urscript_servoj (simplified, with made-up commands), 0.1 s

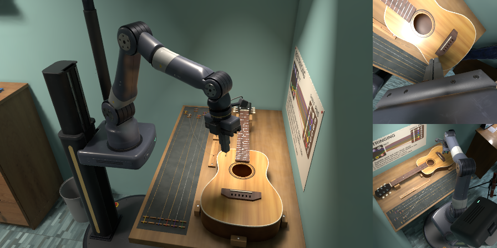R joints 26 32 69 2 71 -81, 532 -227 243, 14 -4 -99, 80 -58 13, 1. Torso joints 527. Base. Camera 569 -975 816, -18 82 -54, 98 19 -4
servoj([0.4621, 0.5591, 1.2008, 0.0302, 1.2409, -1.4143])
rq_move(254)
set_torso([0.527])
set_base([0.000, 0.000, 0.0000])

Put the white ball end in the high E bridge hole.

servoj([0.5276, 0.6739, 1.1307, 0.1882, 1.2072, -1.4559])
rq_move(255)
set_base([0.000, 0.000, 0.0002])
